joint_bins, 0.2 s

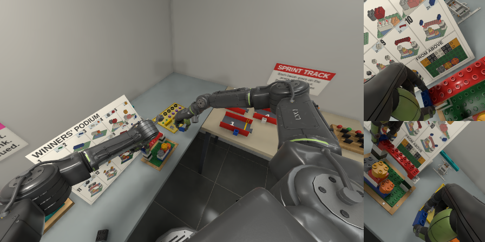R joints 88 58 -114 85 108 -29 -27, 536 -298 881, -1 0 -100, 74 67 -1, 14, tips 16 27 124, 15 66 125, 7 45 63, -10 43 56, -22 42 51. L joints 71 -4 -93 69 44 -91 110, 515 -66 865, -9 -7 -99, -83 -55 11, 15, tips 14 -23 124, 17 -63 124, 6 -45 63, -10 -43 56, -22 -42 51. Torso joints 466. Base. Camera 96 -44 1438, 62 -36 -70, -50 -87 0

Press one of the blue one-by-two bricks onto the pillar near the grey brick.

128 128 128 128 128 128 128 0 128 128 128 128 128 128 128 128 128 128 128 128 128 128 128 128 128 128 128 128 128 128 2 128 128 128 128 128 128 128 128 128 128 128 128 128 128 128 128 128 128 128
